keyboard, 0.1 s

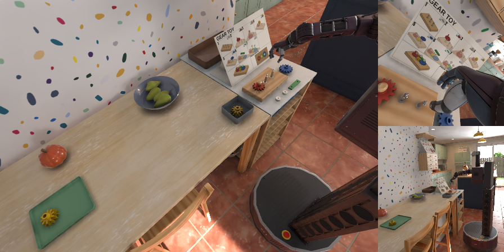R 395 646 878, 0 100 0, -46 -1 89, 37, tips 13 14 105, 20 64 106, 5 64 105, -9 34 56, -18 33 50. Base. Camera 809, -9 81 59, 99 11 0

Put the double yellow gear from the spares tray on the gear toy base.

> d1 B 0 2 0.2
